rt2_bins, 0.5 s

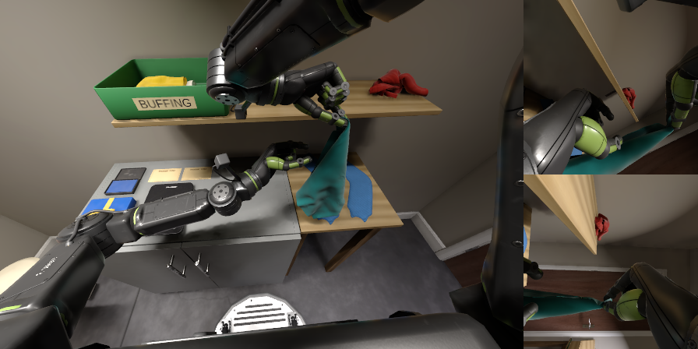R 393 -184 1197, -47 -73 -50, 69 -65 31, 0, tips 12 41 125, 17 53 126, 6 45 63, -10 43 56, -22 42 51. L 420 -138 1093, -11 -97 20, -99 11 -1, 16, tips 14 -25 124, 15 -69 125, 6 -43 74, -10 -40 66, -22 -39 59. Base. Camera 101 -6 1379, 66 -5 -74, -8 -100 0

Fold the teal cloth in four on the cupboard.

0 128 128 128 128 128 128 255 128 128 128 128 128 128 128 128 128 128 128 128 128 128 128 129 106 133 128 128 128 211 128 128 128 128 128 128 128 128 128 128 128 128 128 128 128 128 128 128
